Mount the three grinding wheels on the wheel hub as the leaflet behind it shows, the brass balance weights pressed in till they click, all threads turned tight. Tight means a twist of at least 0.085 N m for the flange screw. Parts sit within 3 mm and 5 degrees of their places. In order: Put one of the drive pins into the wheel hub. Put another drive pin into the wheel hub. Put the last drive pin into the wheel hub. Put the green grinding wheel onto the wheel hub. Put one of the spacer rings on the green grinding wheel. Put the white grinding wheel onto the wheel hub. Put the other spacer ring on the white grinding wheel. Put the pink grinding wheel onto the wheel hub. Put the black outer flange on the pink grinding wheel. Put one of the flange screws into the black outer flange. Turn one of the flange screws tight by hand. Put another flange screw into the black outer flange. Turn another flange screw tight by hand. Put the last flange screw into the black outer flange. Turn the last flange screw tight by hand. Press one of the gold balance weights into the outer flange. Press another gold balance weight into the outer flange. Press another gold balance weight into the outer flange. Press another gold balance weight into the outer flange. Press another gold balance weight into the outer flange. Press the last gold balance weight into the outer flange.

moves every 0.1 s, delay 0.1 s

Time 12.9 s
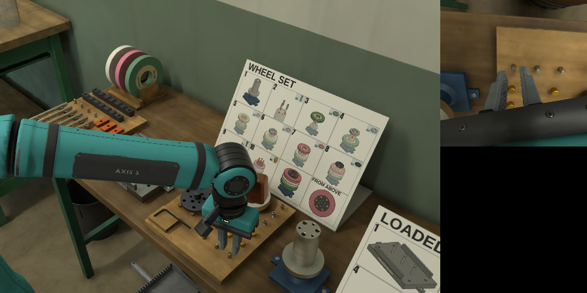C538 R506695403500600500410500543020

R499514500
R499509500
hold
hold
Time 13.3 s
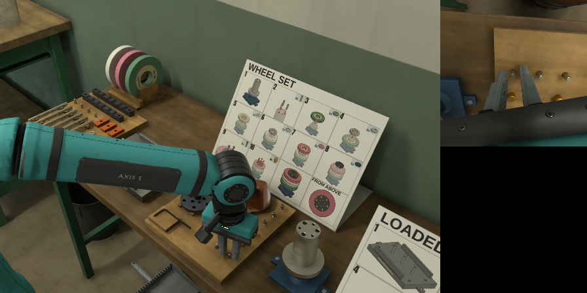C538 R506699403500600500410500543020

hold
R499499499500500500480
hold
hold
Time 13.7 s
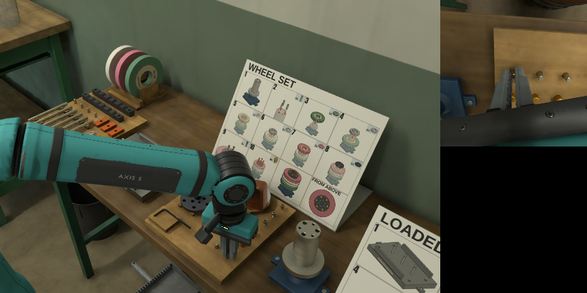C538 R506700403500600500410500543007

hold
R499498500
R499493500
R499487500
R500476499
R501465499
